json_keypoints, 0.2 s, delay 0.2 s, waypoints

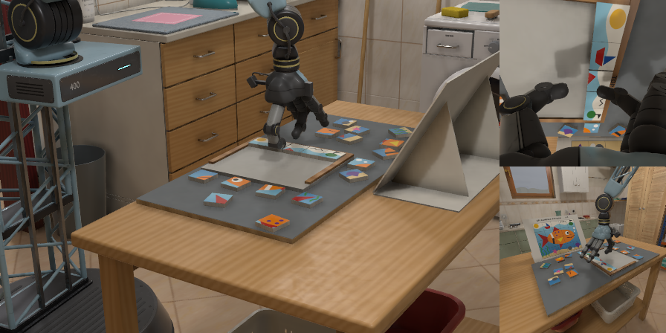R 660 107 58, 0 4 -100, 10 99 4, 47, tips 0 -36 158, 30 123 159, 0 34 160, -30 124 157. Camera 1407 -1544 667, -43 83 -35, 89 45 -3
{"arm": {"points": [659.8, 101.6, 177.6, 656.1, 73.6, 56.2, 663.0, 140.1, 59.1], "thumb": [0.0, -36.2, 157.8], "index": [30.3, 122.6, 158.9], "middle": [0.0, 34.0, 159.9], "ring": [-30.3, 124.4, 156.8]}}

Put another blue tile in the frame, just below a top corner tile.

{"arm": {"points": [652.0, -16.6, 177.4, 650.2, -43.0, 55.6, 651.7, 24.4, 59.7], "index": [30.3, 125.7, 155.8], "middle": [0.0, 34.2, 159.8], "ring": [-30.3, 124.5, 156.8]}}
